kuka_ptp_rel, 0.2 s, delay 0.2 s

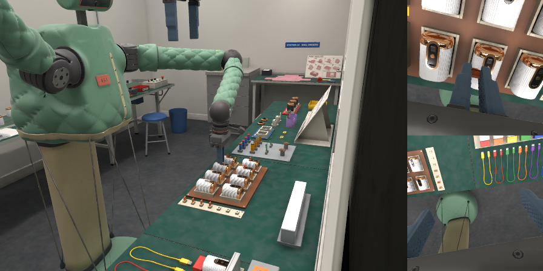R joints -19 132 31 105 129 -85 32, 675 -401 615, 0 0 -100, 0 -100 0, 110. L joints 87 35 -108 117 -103 73 -100, 622 48 108, 0 0 -100, -8 -100 0, 11. Torso joints 737. Camera 958 -1064 624, -33 89 -33, 94 34 -3

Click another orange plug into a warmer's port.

R: PTP_REL {A1 -0.04, A2 -0.05, A3 -0.03, A4 -0.06, A5 -0.03, A6 0.00, A7 -0.08}
L: PTP_REL {A1 -0.36, A2 1.80, A3 -0.51, A4 0.76, A5 -0.87, A6 -0.38, A7 -0.80}
L: GRIP(0.0)
